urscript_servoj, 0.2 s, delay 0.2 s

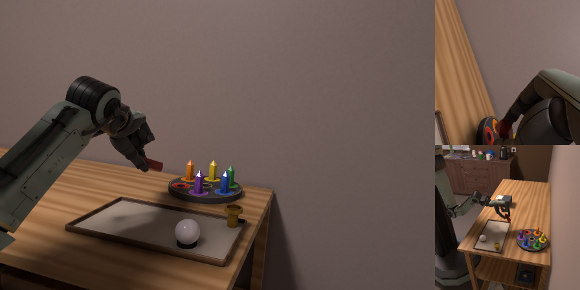R joints 0 6 128 23 -72 -49, 629 91 923, 59 -6 -80, 58 72 38, 8, tips 20 37 148, 21 74 150, 8 54 76, -13 52 67. Torso joints 547. Base. Camera 104 -469 1098, 82 54 -16, 56 -83 7
servoj([-0.0081, 0.1019, 2.2350, 0.4078, -1.2554, -0.8541])
rq_move(237)
set_thumb([0.020, 0.037, 0.148])
set_index([0.021, 0.074, 0.150])
set_middle([0.008, 0.054, 0.076])
set_ring([-0.013, 0.052, 0.067])
set_torso([0.547])
set_base([0.000, 0.000, 0.0000])

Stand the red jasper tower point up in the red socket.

servoj([-0.0287, 0.1303, 2.1857, 0.3171, -1.1833, -0.5297])
rq_move(255)
set_thumb([0.021, 0.051, 0.144])
set_index([0.023, 0.060, 0.146])
